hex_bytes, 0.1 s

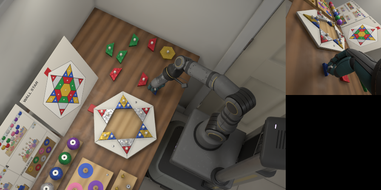R 213 1431 582, 0 100 1, -94 0 -33, 4, tips 13 30 104, 20 46 105, 6 48 105. Base. Camera 1461, 10 93 36, 99 -11 0

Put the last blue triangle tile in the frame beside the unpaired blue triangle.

8037FF7D4800800800FFF800800800800800800800800800800800800
